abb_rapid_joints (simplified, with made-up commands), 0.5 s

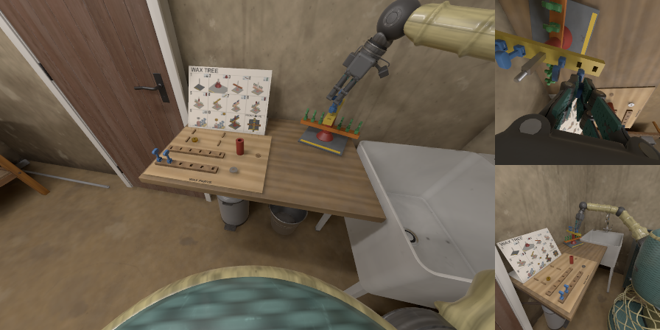R joints 143 59 52 98 -57 -77 -20, 736 -369 237, 21 28 -94, -78 62 1, 9. Torso joints 464. Base. Camera 133 -6 477, 72 -4 -69, -6 -100 0
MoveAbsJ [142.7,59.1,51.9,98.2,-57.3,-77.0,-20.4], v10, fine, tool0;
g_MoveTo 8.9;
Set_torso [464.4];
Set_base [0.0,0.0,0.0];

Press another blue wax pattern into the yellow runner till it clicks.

MoveAbsJ [142.3,59.4,51.8,97.3,-57.1,-77.8,-23.5], v20, fine, tool0;
g_MoveTo 0.1;
Set_base [0.0,0.1,0.0];
